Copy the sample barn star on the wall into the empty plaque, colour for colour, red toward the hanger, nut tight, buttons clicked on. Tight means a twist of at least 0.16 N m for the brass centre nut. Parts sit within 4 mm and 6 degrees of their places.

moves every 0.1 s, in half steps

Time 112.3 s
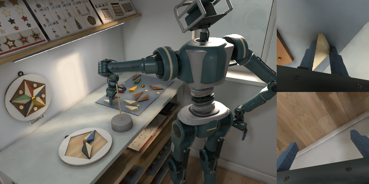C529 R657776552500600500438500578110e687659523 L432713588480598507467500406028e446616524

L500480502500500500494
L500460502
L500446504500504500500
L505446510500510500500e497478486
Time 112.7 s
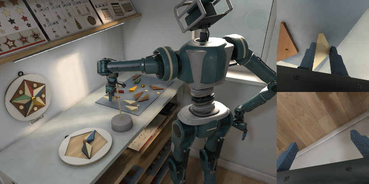C529 R657776552500600500438500578110e687659523 L432704589480598507465500406028e445614521

L515464529500530500500e500482506
L527482549500552500500
L537490566500568500500
L540490574500576500500
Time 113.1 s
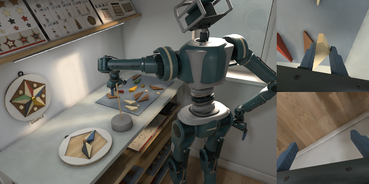C529 R657776552500600500438500578110e687659523 L439700601485598515430500428028e446612525

L542490576500580500500
L542494576500580500500e515502553
L542500576500580500500e521504561
L542504576500580500500
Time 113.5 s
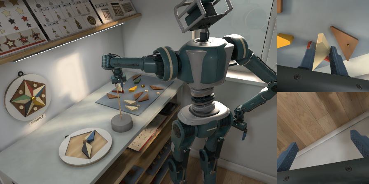C529 R658776552500600500438500578110e687659523 L448698617496598520402500480028e449613537

L542512576500582500500
L542518574500582500500
L540518572500580500500
L538516570502574500500
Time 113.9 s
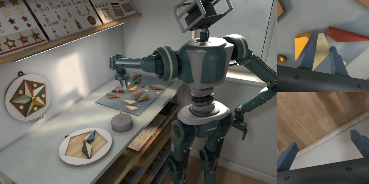C529 R657776552500600500438500578110e687659523 L457702634509598519408501539028e458620552

L531512554502558500500
L520508533500538500500
L507504516500518500500
L502502504502506502500
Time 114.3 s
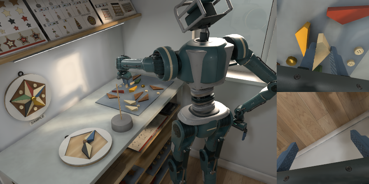C529 R657776552500600500438500578110e687659523 L460703640513598516420501560028e466625561

hold
L498498500500500500500
hold
hold
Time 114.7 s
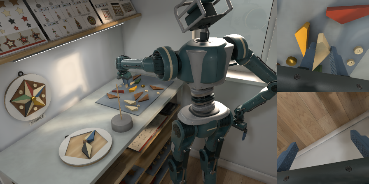C529 R657776552500600500438500578110e687659523 L460703640513598517420500560028e466625561

L502524500
L504546500500502500500
L504546500
L502530500
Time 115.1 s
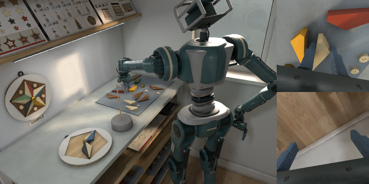C529 R657776552500600500438500578110e687659523 L461711640513598516421500561028e469630563

L500514500
L500504500500500500510
L500502500500500500505
hold
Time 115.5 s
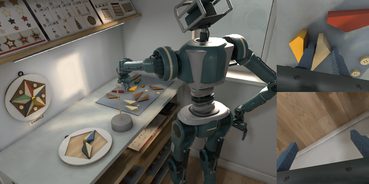C529 R657776552500600500438500578110e687659523 L461712640513598516421500561033e470631563

hold
L498496500e498490502
L498476500
L500454502
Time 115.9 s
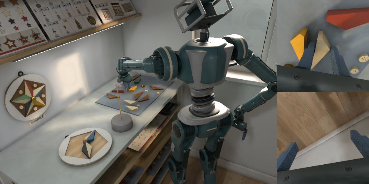C529 R657776552500600500438500578110e687659523 L461709640513598516421500561033e469629563

L502448500
L502454500498500502540
L506472498496500504540
L508490498494498506540
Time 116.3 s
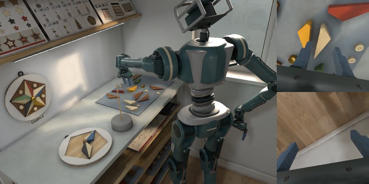C529 R657776552500600500438500578110e687659523 L462701640511598515421500561048e466623562

L510498497492498506540
L514500497490500507533
L524510495483500513500
L530520494479498515500
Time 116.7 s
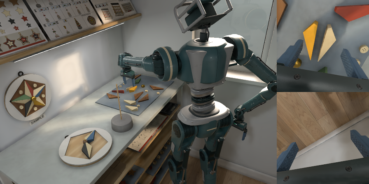C529 R657776552500600500438500578110e687659523 L466702639503600504420500560084e469622565

L522516497485500511500
L506506498
hold
hold
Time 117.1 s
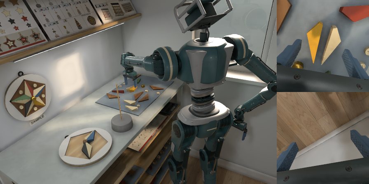C529 R657776552500600500438500578110e687659523 L467704639500600500420500560086e473623569

L500522500
L500544498
L500546496
L500532500500500500466
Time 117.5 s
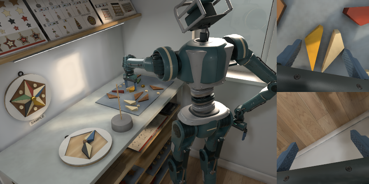C529 R657776552500600500438500578110e687659523 L467711638500600500420500560086e475628569

L500516502
L502506500
hold
hold
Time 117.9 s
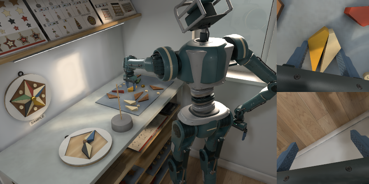C529 R657776552500600500438500578110e687659523 L467713638500600500420500560054e476629570

hold
L500500500500500500493
L500498500
L500494500
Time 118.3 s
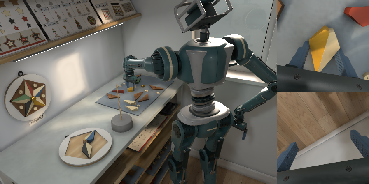C529 R657776552500600500438500578110e687659523 L467713638500600500420500560053e476629570

L500478500e492478502
L500460500500500500504
L498440500
L494432496
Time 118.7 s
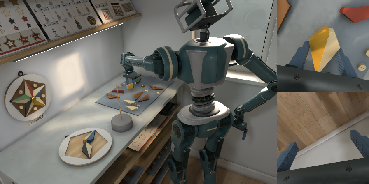C529 R657776552500600500438500578110e687659523 L467703638500600500420500560053e473623569

L477448481500504500500
L456476460498508500500
L429490438498510500500
L412492421500514498500e438480429
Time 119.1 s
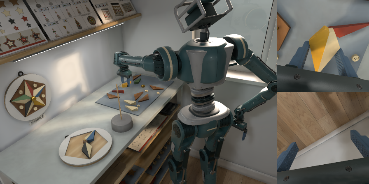C529 R657776552500600500438500578110e687659523 L458697630499600500423500564053e463618560

L404492413500516498500
L406494413500516500500
L413494407500516500500
L419494402500518500500
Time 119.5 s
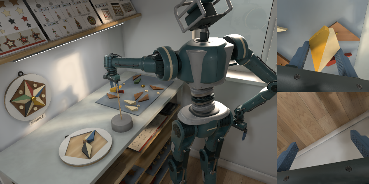C529 R657776552500600500438500578110e687659523 L436696608500600500433500574053e451615542

L423496396498518500500e466488412
L429496394498518500500e474486413
L436496391498518500500
L440496387500518500500
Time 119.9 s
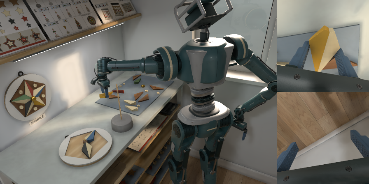C529 R657776552500600500438500578110e687659523 L421695584500600500444500583053e445613522

L448500381500518500500
L458500380500518500500
L464500376498518502500
L470500374498518500500
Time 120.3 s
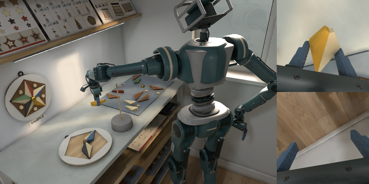C529 R657776552500600500438500578110e687659523 L414695561500600500454500589053e445613499

L481502373498518500500
L490504373500518500500
L499504372500518500500e541504398
L503504372498518500500e547508402
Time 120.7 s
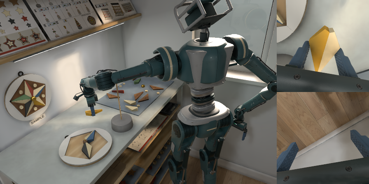C529 R657776552500600500438500578110e687659523 L411696534500600500467500594053e451613477

L510506374498518500500e553506409
L517508373500518500500e556498415
L524508375500516500500e564494417
L530506375498516498500e568494425
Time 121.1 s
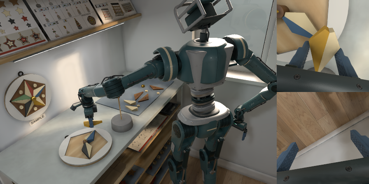C529 R657776552500600500438500578110e687659523 L416698503499600500481500598053e464613458

L534506378498516498500e572494432
L534508384500514500500e567492443
L527508409500512500500e554492459
L517504439500508500500e535496476
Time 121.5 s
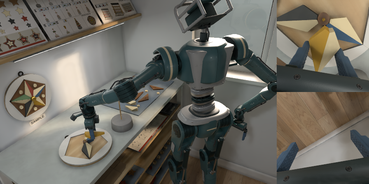C529 R657776552500600500438500578110e687659523 L422700481500600501491499600053e478612445

L508502470e517498489
Le506500496
hold
hold
L506522504500502500500
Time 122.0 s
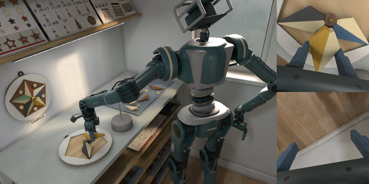C529 R657776552500600500438500578110e687659523 L423700479500600500492500600053e480612444

L510544507
L506550504500502500500
L502546502
L500532500
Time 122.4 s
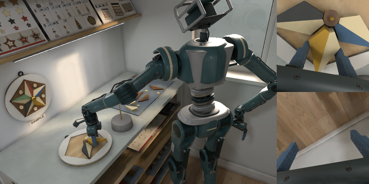C529 R657776552500600500438500578110e687659523 L424709480500600500493500600052e478615446

L500520500
L500512500
L500510500
L498506500
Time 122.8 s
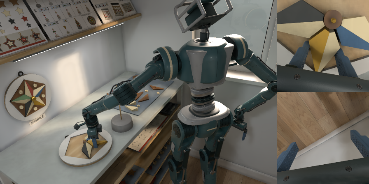C529 R657776552500600500438500578110e687659523 L424713480500600500493500600053e477616446

hold
L498500500e500506500
L498502500e504508498
hold
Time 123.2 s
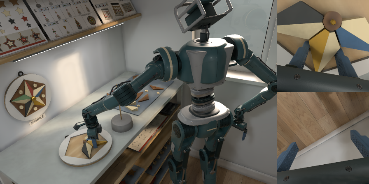C529 R658776552500600500438500578110e687659523 L424714480500600500493500600053e477617446

hold
hold
hold
L500500500498500500510
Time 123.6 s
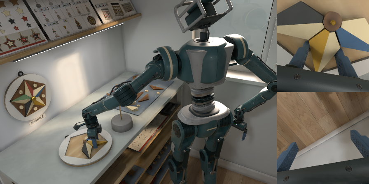C529 R657776552500600500438500578110e687659523 L424714480500600500493500600053e477617446

L500500500498500500507
hold
hold
L500498500
L500482500
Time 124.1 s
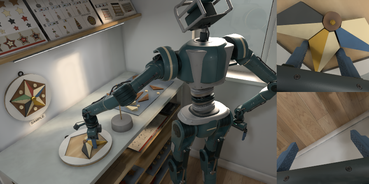C529 R657776552500600500438500578110e687659523 L424713480500600500493500600059e477617447

L500462500
L500440500
L498430506
L486448531500500502500
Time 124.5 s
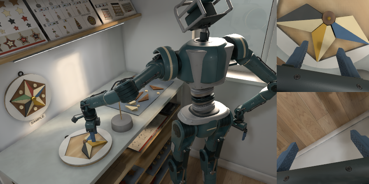C529 R657776552500600500438500578110e687659523 L423702480500600500493500600059e479612444

L473470565500498504474e469498520
L457484602500498508500e446508541
L447486625499496510500e429510560
L443490635499496510500e420512580
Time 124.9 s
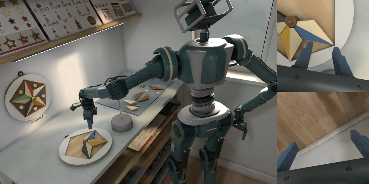C529 R657776552500600500438500578110e687659523 L413696503493600499491500600036e468612453

L443494637499498512500e421508590
L443500635499498512500e427500600
L445508633499496512500e432500615
L445512633499496512500
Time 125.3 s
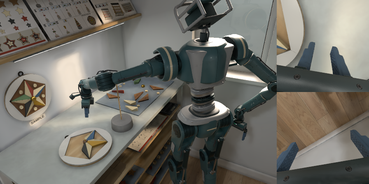C529 R657776552500600500438500578110e687659523 L401697532485599498488501599033e452613475

L449518626499498510500
L461528598500498508500
L475532565500498506500
L487522527
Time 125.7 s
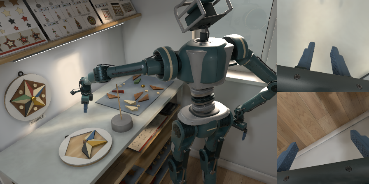C529 R657776552500600500438500578110e687659523 L394701551481598497487501599033e445614499

L496508506
hold
hold
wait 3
L498500498
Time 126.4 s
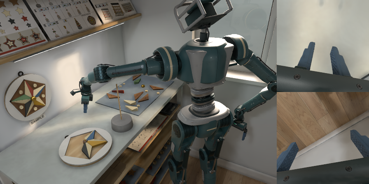C529 R657776552500600500438500578110e687659523 L393702551480598497487501599033e445615501

hold
hold
hold
B502498496
B509491485
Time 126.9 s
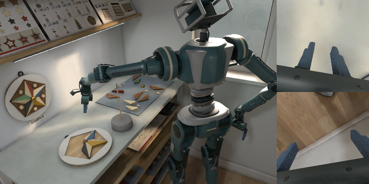C529 R658776552500600500438500578110e687659523 L393702552480598497487500599033e445615501

L502500502 B517482471
B524475460
B528471453
B528471452
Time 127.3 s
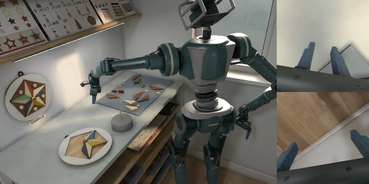C529 R668776555500600500447500585110e694659522 L405702585480598499498501600033e450615528

B524475458
B518481469
B510490483
B507495489
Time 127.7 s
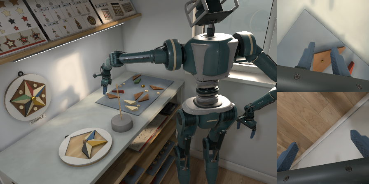C529 R677777557499600500456500590110e700659522 L418702612480598501508501600033e458615551

B514492480
B527482462
B537475449
B540473445
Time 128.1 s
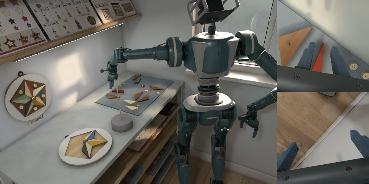C529 R684776559500600500465500594110e703659522 L432702640480598503518500598033e466615575

B535476451
B525483466
B511493485
hold
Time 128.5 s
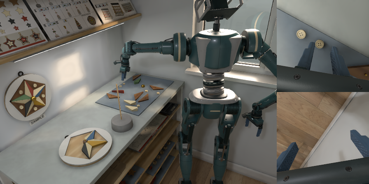C529 R693777562499600500475500597110e707659522 L451702669480598505528501596033e477615601

L496502496502500500500
hold
hold
hold
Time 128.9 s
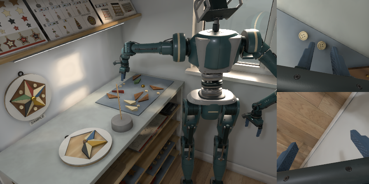C529 R692776561500600500475500597110e707659522 L450702667480598505528500596033e476615600

hold
hold
L502518498
L502536496
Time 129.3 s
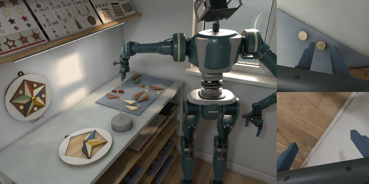C529 R692776561500600500475500597110e707659522 L450704667480598506528500596033e477615600

L500542496
L500538498
L502530500
L502520500502500500466
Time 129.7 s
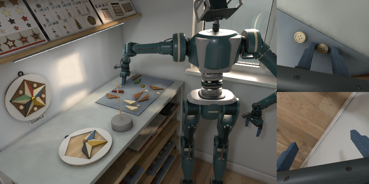C529 R692776561500600500475500597110e707659522 L450712667480598505528500596033e478617604

L500510498
hold
hold
hold
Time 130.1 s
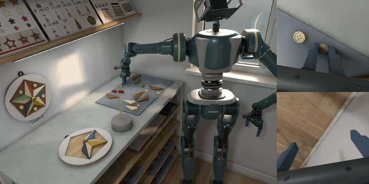C529 R692776561500600500475500597110e707659522 L450713667480598506528500596020e478617604

hold
L498498500
L500476502
L504452508500502500500
L521454527500508500500
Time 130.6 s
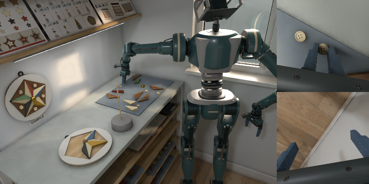C529 R692776561500600500475500597110e707659522 L450708667480598506529500596020e477616602

L540470548500512500500
L558484575498518500500
L569490590500524500500e530500574
L573502594500526500500e540506578
